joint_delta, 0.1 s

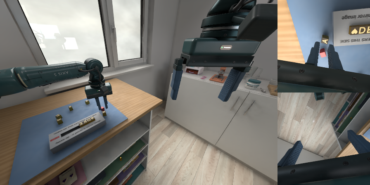R joints 147 36 -105 106 -42 98 -114, 327 -132 243, 0 0 -100, 0 100 0, 110. L joints 109 42 -101 91 -76 92 -104, 498 214 61, 0 0 -100, -48 88 0, 21. Torso joints 293. Base. Camera 120 5 358, 88 5 -48, 6 -100 0

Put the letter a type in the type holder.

L499502499502499498504500 B500500500
